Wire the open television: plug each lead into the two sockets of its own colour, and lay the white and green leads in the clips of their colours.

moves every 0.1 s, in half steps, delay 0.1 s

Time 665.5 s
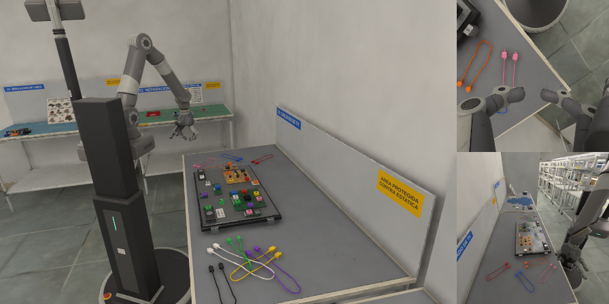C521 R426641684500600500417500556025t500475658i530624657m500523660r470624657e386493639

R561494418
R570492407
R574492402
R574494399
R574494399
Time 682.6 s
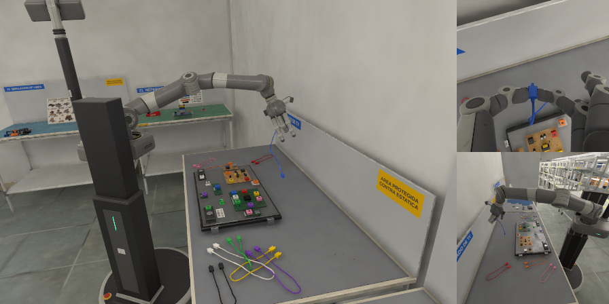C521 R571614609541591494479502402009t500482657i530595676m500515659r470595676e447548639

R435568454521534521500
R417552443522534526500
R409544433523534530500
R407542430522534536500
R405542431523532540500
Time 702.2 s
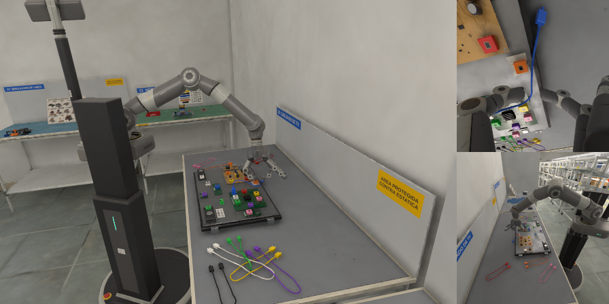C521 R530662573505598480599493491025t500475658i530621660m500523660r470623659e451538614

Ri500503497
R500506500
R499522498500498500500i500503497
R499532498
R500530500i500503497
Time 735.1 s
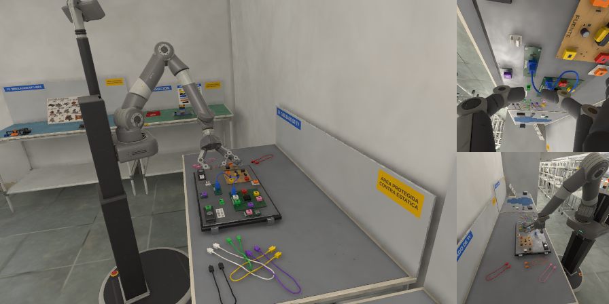C521 R474644581513585449597500525025t500475658i530624657m500523660r470625656e415507641

R521410527503480508500
R532434546510468497500
R546460568516454498500
R559482581517444502500
R564494584516442505500
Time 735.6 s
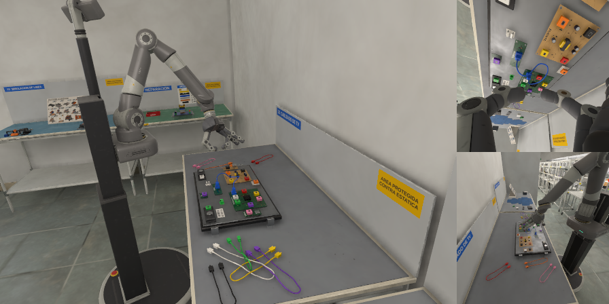C521 R483626594524590463584500554025t500475658i530624657m500523660r470625656e400491622

R564500584515442506500
R564498584514440509500
R564500587514440512500
R569500591512438513500
R571502594510436513500
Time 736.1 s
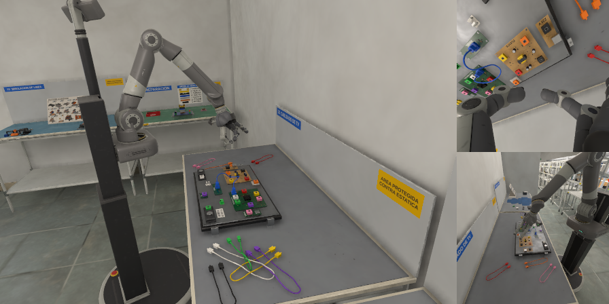C521 R500625618529595490542497591025t500475658i530624657m500523660r470625656e408491613

R572502598508434514500
R573502600506434518500
R572502596503436518500
R569502591502438516500
R562504586501442514500
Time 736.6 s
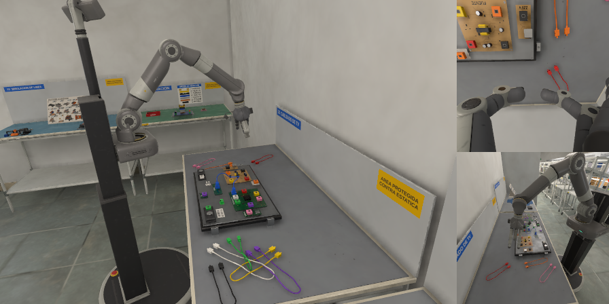C521 R520625645513599507482496598025t500475658i530624657m500523660r470625656e430503610

R557508575498450511500e569578531
R552514569497456510500e559584545
R542532561496460508500
R535558549496466505500
R524586532498476504500
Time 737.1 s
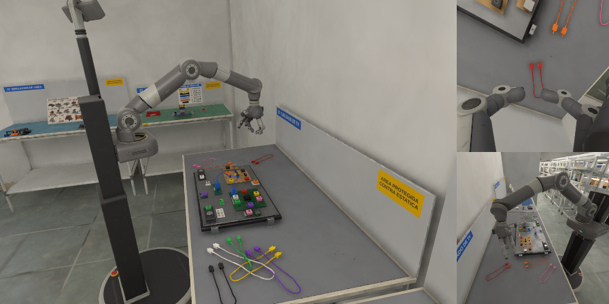C521 R533631664499600506441494581025t500475658i530624657m500523660r470625656e449526619

R512608516498486501500
R505618506500492500500
R502618503500494500500
R501608502
R501592502500496497500
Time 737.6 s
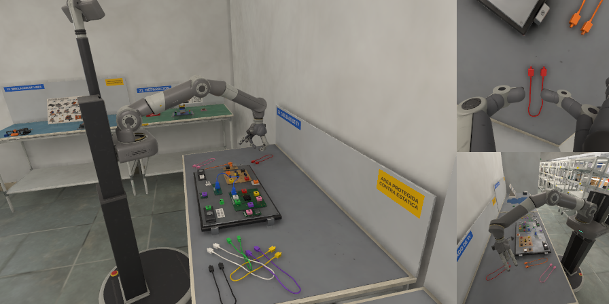C521 R536661668495600504432493573025t500475658i530624657m500523660r470625656e458549625

R500564500
R500538500
R500518500500500500500
R500506500
hold
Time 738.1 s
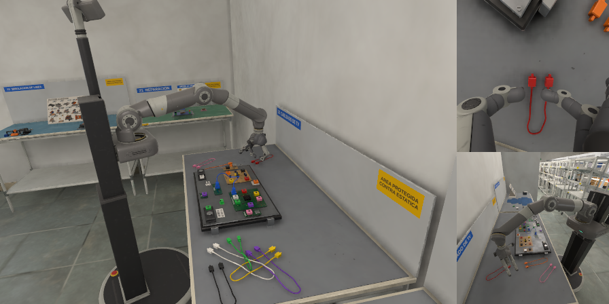C521 R536674668495600504431494572025t500475658i530624657m500523660r470625656e461559626

hold
R500512500
R501526502
R501530502
R503524500
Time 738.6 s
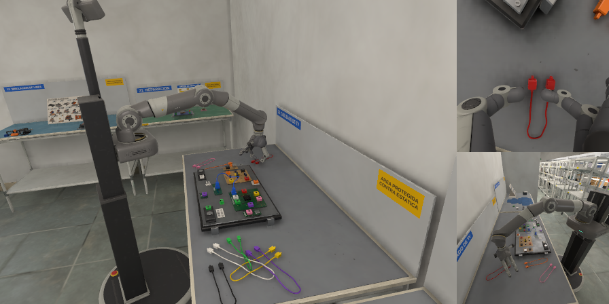C521 R536677668495600504431494572025t500475658i530624657m500523660r470625656e461562626

R504516495
R510508487
R517506480
R520506477
R516508485
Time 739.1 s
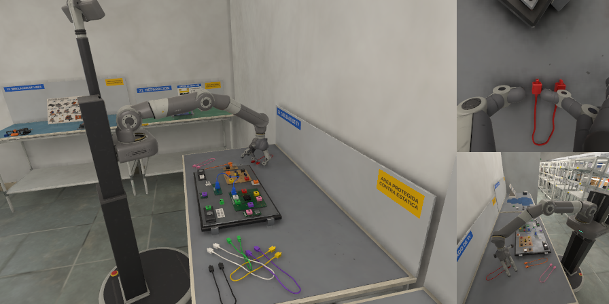C521 R539681665495600504431494572025t500475658i530624657m500523660r470625656e462567625

R506510495
hold
Rt500499500
hold
hold
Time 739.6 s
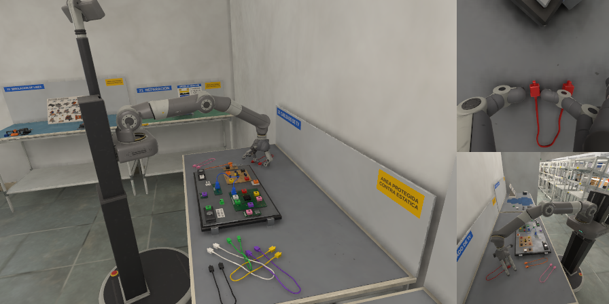C521 R541682664496600504431494572025t500476657i530624657m500523660r470625656e463570624

Rt500503501m500495500
Rt500504501
Rm500495500
Rt500504500m500495500
Rm500495500
Rt500503500m500495500
